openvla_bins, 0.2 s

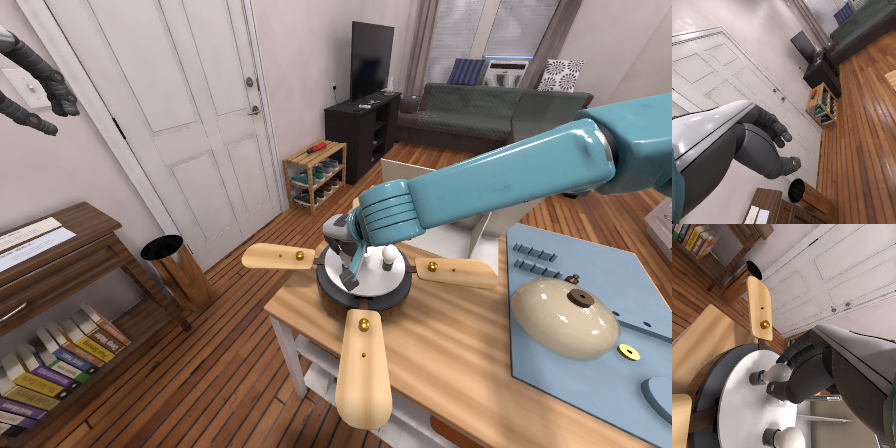R 23 64 475, 19 61 77, -67 -50 56, 27, tips 15 25 124, 21 67 125, 4 68 125. L -388 -149 308, -1 51 86, 5 86 -51, 26, tips 15 -26 124, 21 -68 125, 5 -68 125. Base. Head 0 39. Camera 544, 0 -78 -63

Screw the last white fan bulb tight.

127 129 129 129 129 127 34 128 128 128 128 128 128 128 128 128 128 128 128 128 128 128 70 128 128 128 128 128 128 128 128 128 128 128 128 128 128
